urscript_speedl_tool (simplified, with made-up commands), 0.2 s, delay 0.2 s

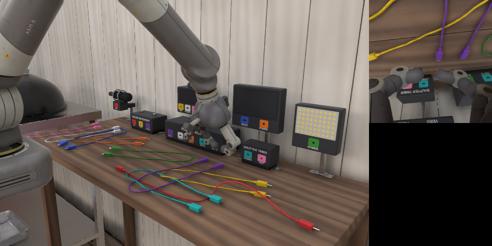R 107 313 883, 24 93 28, -62 -7 78, 21, tips 0 -24 158, 30 124 157, 0 21 160, -30 125 157. Base. Camera 392, 0 25 97, 100 0 0

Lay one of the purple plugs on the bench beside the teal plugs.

speedl(in_tool([0.020, 0.007, 0.054, 0.00, 0.00, 0.00]), a=5)
rq_move(220)
set_thumb([0.000, 0.000, 0.000])
set_index([0.000, 0.000, 0.000])
set_middle([0.000, 0.000, 0.000])
set_ring([0.000, 0.000, 0.000])
set_base([0.000, 0.000, 0.00])
